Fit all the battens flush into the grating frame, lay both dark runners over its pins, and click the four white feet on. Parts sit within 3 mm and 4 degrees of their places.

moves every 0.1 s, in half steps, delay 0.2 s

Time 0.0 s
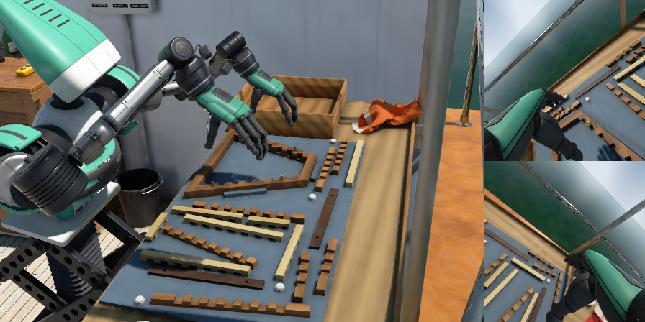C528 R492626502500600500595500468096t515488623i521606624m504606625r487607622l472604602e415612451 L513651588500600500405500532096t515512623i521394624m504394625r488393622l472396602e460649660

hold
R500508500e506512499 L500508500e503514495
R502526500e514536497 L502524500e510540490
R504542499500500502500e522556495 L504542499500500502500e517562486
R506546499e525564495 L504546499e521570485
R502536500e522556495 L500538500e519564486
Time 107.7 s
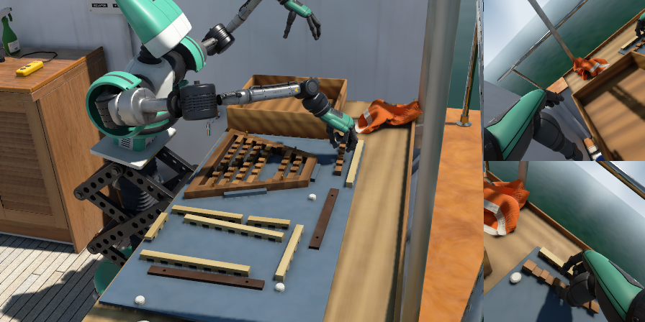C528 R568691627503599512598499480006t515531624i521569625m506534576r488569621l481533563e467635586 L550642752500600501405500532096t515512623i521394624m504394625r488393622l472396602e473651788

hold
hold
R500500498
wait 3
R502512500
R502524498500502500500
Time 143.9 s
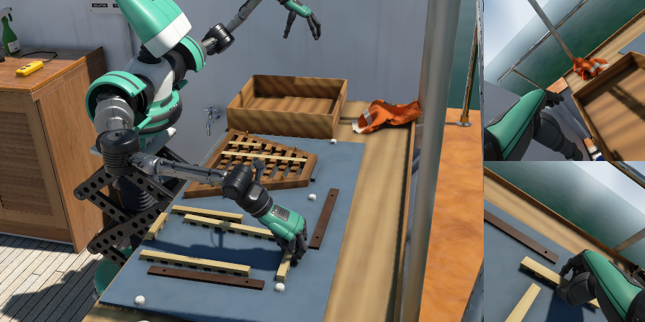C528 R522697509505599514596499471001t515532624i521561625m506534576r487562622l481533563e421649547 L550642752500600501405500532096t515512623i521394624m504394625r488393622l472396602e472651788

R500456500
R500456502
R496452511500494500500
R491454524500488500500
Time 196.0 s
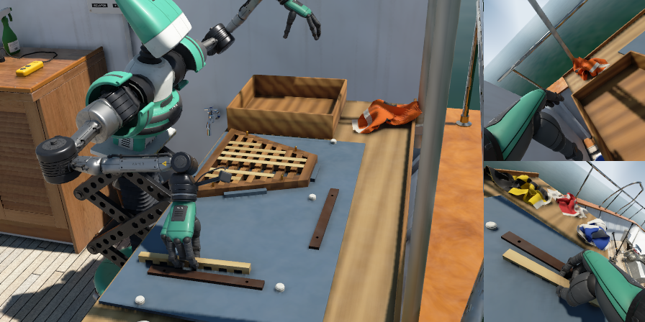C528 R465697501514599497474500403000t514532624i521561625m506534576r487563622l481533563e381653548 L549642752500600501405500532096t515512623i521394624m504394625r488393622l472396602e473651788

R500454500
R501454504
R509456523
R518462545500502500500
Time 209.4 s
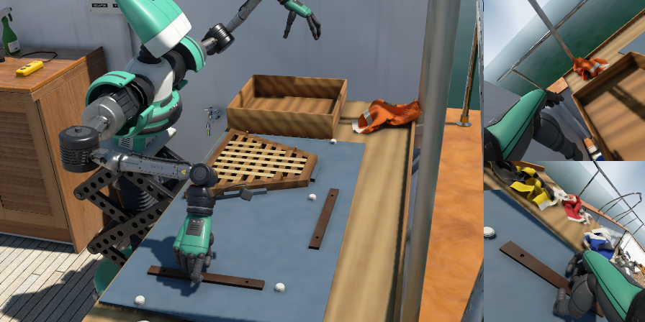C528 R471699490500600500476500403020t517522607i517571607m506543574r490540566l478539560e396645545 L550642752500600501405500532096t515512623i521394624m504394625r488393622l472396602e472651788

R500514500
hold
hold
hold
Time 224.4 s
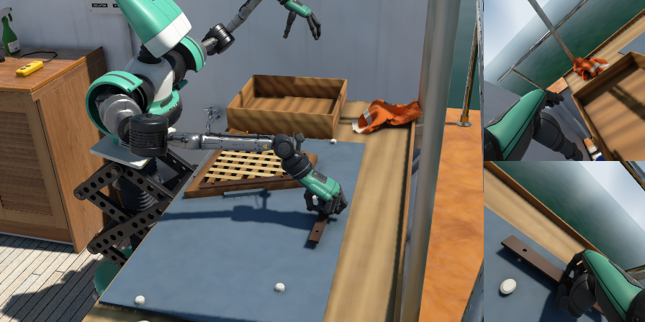C528 R546697544501600500595499470010t518529606i518564608m507544565r490541558l478540552e437641554 L549642752500600501405500532096t515512623i521394624m504394625r488393622l472396602e473651788

R500454500
R500456500
R498454502
R495452515500494500500
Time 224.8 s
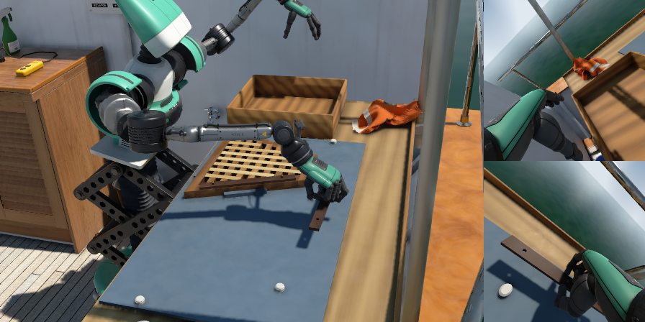C528 R546687544501600500595499470010t518529606i518564608m507545564r490541557l478541552e437639554 L550642752500600501405500532096t515512623i521394624m504394625r488393622l472396602e473651788

R489456535500488500500e485478497
R481472563500478500500
R473488587500470500500
R470498600500466500500
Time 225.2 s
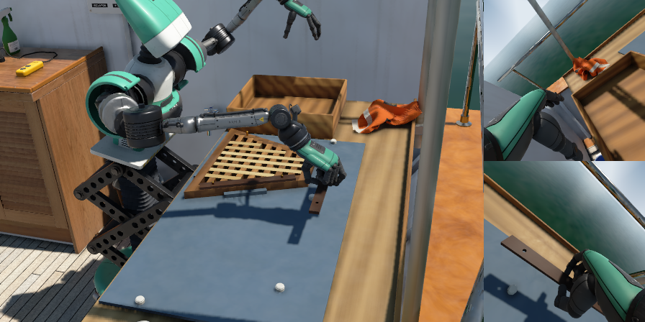C528 R544679551501600500598499479010t518529606i518564608m507545564r490541557l478541552e434635554 L550642752500600501405500532096t515512623i521394624m504394625r488393622l472396602e473651788

R469500603500464500500
R470500602500464500500e487496495
R470500602500464500500e491494498
R469498605500464500500e496496499
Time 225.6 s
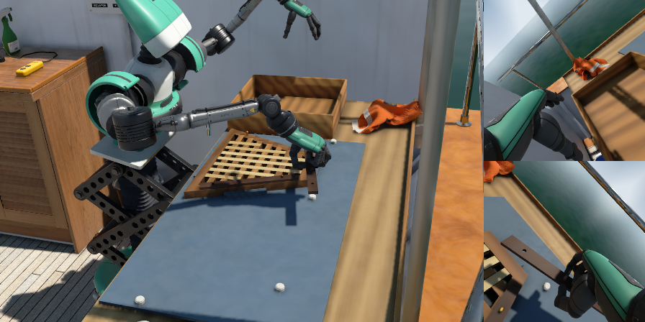C528 R537678573502600499600498504010t518529606i518564608m507545564r490541557l478541552e429635552 L549642752500600501405500532096t515512623i521394624m504394625r488393622l472396602e473651788

R469498603500464500500e502500502
R470500600500464500500e507498503
R470500602500464502500
R469500603500464502500
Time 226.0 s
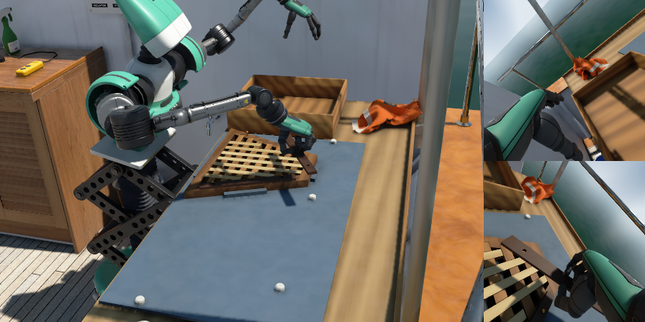C528 R531678595503600499595498531010t518529606i518564608m507545564r490541557l478541552e429634552 L549642752500600501405500532096t515512623i521394624m504394625r488393622l472396602e473651788

R469498603500464500500
R470500602500464500500
R470500600500464500500e530492516
R470498600500466500500e533490520
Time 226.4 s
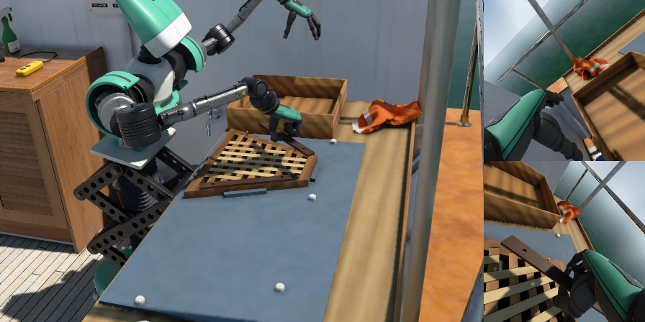C528 R524678617503600498583499555010t518529606i518564608m507545564r490541557l478541552e434634554 L549642752500600501405500532096t515512623i521394624m504394625r488393622l472396602e473651788

R470500598500466500500e536490523
R473506587500470500500
R480516568500476500500
R487528537500486500500
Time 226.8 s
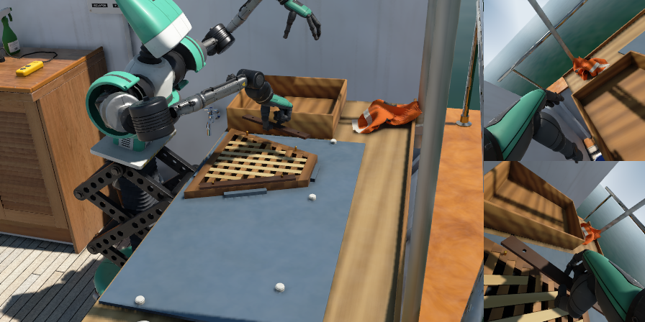C528 R517679638503600498567499574010t518529606i518564608m507545564r490541557l478541552e442632559 L550642752500600501405500532096t515512623i521394624m504394625r488393622l472396602e473651788

R497538513
R500540500502500500500
R498536498
R498520498
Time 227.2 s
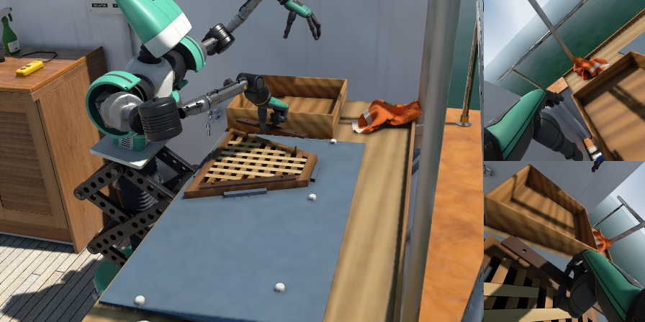C528 R516686643503600499563499578010t518529606i518564608m507545564r490541557l478541552e445635560 L550642752500600501405500532096t515512623i521394624m504394625r488393622l472396602e473651788

R500506500t499502499r500501500
hold
hold
R498506500502498500500
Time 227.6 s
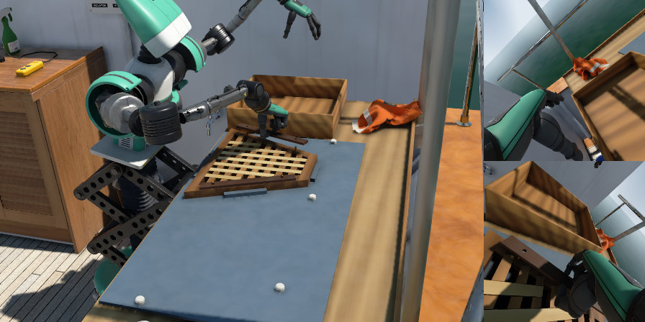C528 R516689643503600499563499578010t518529607i518564608m507545564r490542557l478541552e445637560 L549642752500600501405500532096t515512623i521394624m504394625r488393622l472396602e473651788

R498512500504498499500
R498512500
R498508500500498500500
R498506500
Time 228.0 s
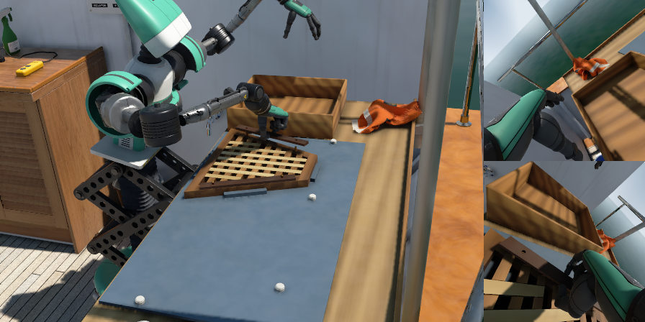C528 R516691643504600501562497578010t517529607i518564608m507545564r490542557l478541552e444638559 L550642752500600501405500532096t515512623i521394624m504394625r488393622l472396602e473651788

R500504500
hold
R500500500500502500500
R500502500
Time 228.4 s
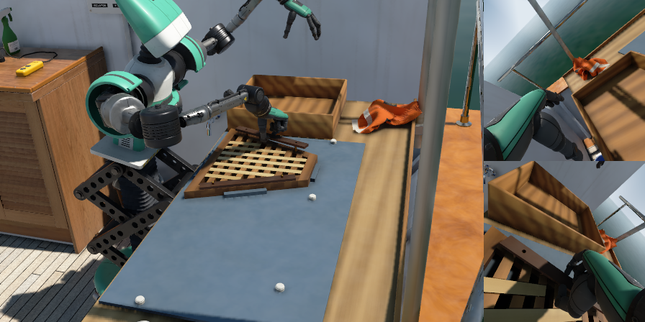C528 R516692643504600500561497579010t517529607i518564608m507545564r490542557l478541552e445639559 L550642752500600501405500532096t515512623i521394624m504394625r488393622l472396602e473651788

R498502502
R498504500
R500506498e498496498
R500506498
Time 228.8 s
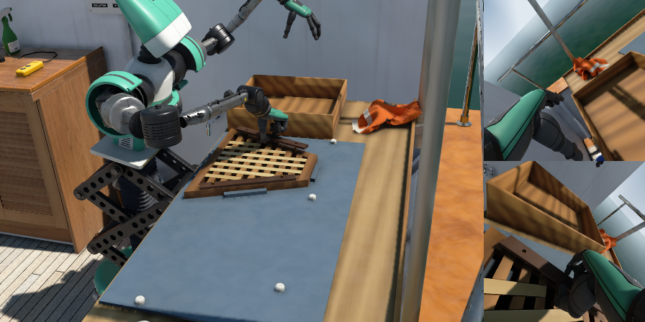C528 R516693643504600500562497578010t517529607i518564608m507545564r490542557l478541552e445639559 L550642752500600501405500532096t515512623i521394624m504394625r488393622l472396602e473651788

R500504502500498498500
hold
R498502500500500500500
R500502498502502502500
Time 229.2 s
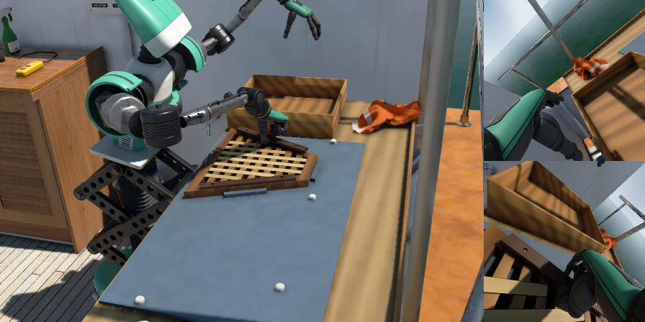C528 R516694643504600500561497579010t518529607i518564608m507545564r490542557l478541552e445639559 L550642752500600501405500532096t515512623i521394624m504394625r488393622l472396602e473651788

R500502498502500502500
R500500500
hold
hold
